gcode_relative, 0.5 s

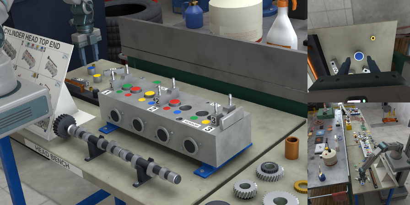R 590 254 58, 0 0 -100, 100 0 0, 50. Base. Camera -470 -1262 712, 61 67 -43, 71 -70 -9

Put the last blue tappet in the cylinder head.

G91 G1 X0.4 Y0.7 Z-8.6
